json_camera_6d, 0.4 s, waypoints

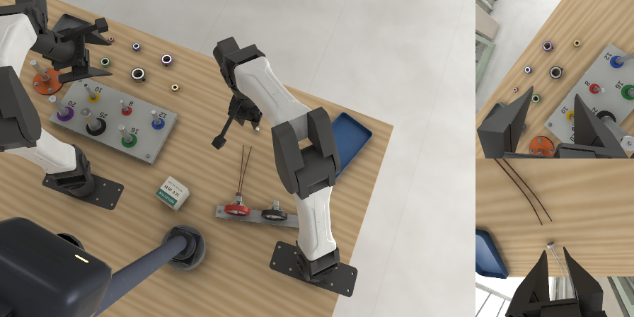R 27 -85 1020, 20 21 96, -91 -32 26, 31. L -322 -248 999, 40 8 91, 7 99 -12, 75. Camera 975, 1 -35 -94
{"right": {"position": [0.027, -0.085, 1.020], "rotation": [-0.365, 0.922, -0.131, -0.910, -0.323, 0.258], "gripper": 0.031}, "left": {"position": [-0.322, -0.248, 0.999], "rotation": [0.914, -0.116, -0.389, 0.073, 0.990, -0.124], "gripper": 0.075}}

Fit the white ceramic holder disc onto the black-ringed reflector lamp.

{"right": {"position": [0.045, -0.079, 1.055], "rotation": [-0.278, 0.952, -0.124, -0.926, -0.231, 0.299], "gripper": 0.031}, "left": {"position": [-0.322, -0.248, 0.999], "rotation": [0.914, -0.116, -0.389, 0.073, 0.990, -0.124], "gripper": 0.075}}
